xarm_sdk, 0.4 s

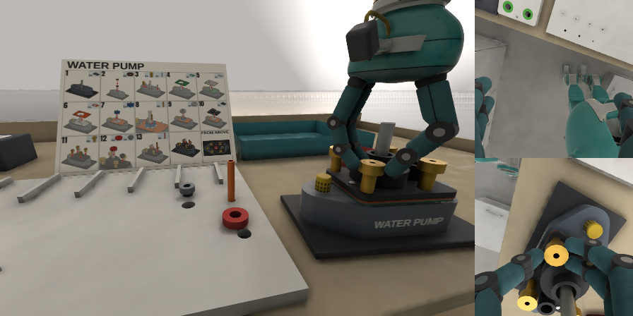R 310 -297 111, -1 -1 -100, 99 13 -1, 22, tips 0 -20 145, 12 20 146, -12 19 147. L 344 275 398, 0 0 -100, 0 -100 0, 126, tips 0 75 145, 12 -74 147, -12 -74 147. Base. Head -29 18. Camera 190 -45 188, 83 -45 -31, -48 -88 0
right.set_servo_cartesian([309.8, -296.8, 111.1, -179.2, 0.3, 97.6])
right.set_gripper_position(147)
right.move_thumb(0.0, -19.6, 145.3)
right.move_index(11.5, 19.9, 146.3)
right.move_middle(-11.5, 18.8, 146.7)
left.set_servo_cartesian([343.7, 275.4, 397.7, 180.0, 0.0, 0.1])
left.set_gripper_position(850)
left.move_thumb(0.0, 75.1, 145.4)
left.move_index(11.5, -74.1, 146.5)
left.move_middle(-11.5, -74.1, 146.5)
base.move(0.0, 0.0, 0.0)
head.move(-28.6, 18.3)

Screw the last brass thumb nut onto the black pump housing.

right.set_servo_cartesian([311.5, -298.0, 111.3, -179.3, -0.4, 152.1])
right.set_gripper_position(146)
right.move_thumb(0.0, -19.3, 145.2)
right.move_index(11.5, 18.7, 146.3)
right.move_middle(-11.5, 18.1, 146.5)
base.move(0.1, 0.0, 0.0)
head.move(-28.4, 18.2)
